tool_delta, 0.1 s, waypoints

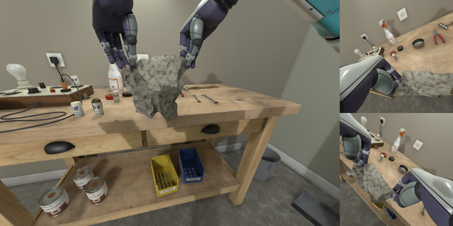R 44 -1 347, -19 98 -10, -44 0 90, 0, tips 15 41 123, 21 53 121, 4 48 124, -12 48 120, -27 74 108. L -98 -1 317, 11 99 8, 59 0 -80, 0, tips 16 -45 119, 21 -58 122, 4 -54 122, -12 -52 120, -27 -54 107. Camera 183, 0 40 91, 100 0 0

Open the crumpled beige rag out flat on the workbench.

R500500500500500500500t501515494i499492498m501495498r500500500l500500500 L500500500500500501500t501491496i499508498m500502499r500500500l500499501
